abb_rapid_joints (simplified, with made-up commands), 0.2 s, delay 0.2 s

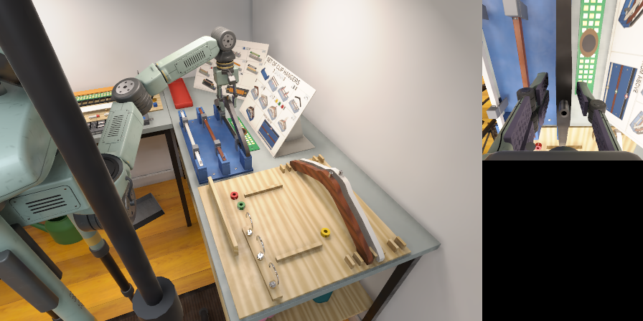R joints -77 107 78 65 79 107 100, 675 409 179, 1 0 -100, 100 -4 1, 38. Torso joints 603. Base. Camera 376 -520 681, 27 73 -63, 93 -37 -3
MoveAbsJ [-76.6,106.5,78.2,65.0,79.3,106.7,100.4], v10, fine, tool0;
g_MoveTo 38.4;
Set_torso [603.2];
Set_base [0.0,0.0,0.0];

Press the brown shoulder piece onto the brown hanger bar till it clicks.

MoveAbsJ [-77.5,109.2,74.8,73.9,74.9,108.5,90.7], v300, fine, tool0;
g_MoveTo 17.4;
Set_base [0.0,-0.1,0.0];
